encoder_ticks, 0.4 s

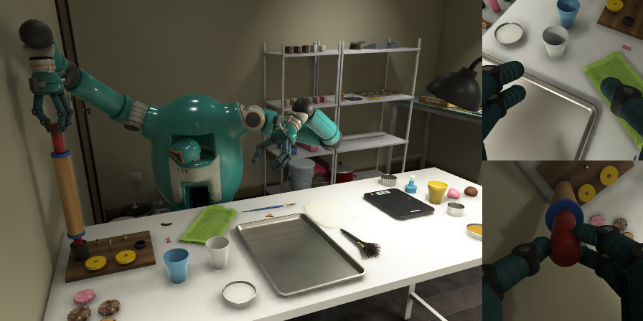R joints 137 65 -103 56 120 -111 -52, 507 -331 428, 0 0 -100, 34 94 0, 17, tips 0 -17 145, 12 17 146, -12 18 146. L joints 19 73 22 131 -81 71 -94, 402 250 265, 51 -60 -61, -77 -64 -1, 65, tips 0 42 145, 12 -40 146, -12 -40 146. Torso joints 474. Base. Camera 1489 131 652, -94 4 -33, 5 100 -3
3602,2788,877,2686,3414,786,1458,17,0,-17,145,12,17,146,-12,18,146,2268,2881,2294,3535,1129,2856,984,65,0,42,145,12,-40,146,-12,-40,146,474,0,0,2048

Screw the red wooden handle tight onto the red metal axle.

3623,2782,816,2693,3445,807,2036,3,0,-3,139,12,5,142,-12,6,143,2269,2881,2289,3534,1127,2855,983,66,0,42,145,12,-41,147,-12,-41,147,475,0,0,2048
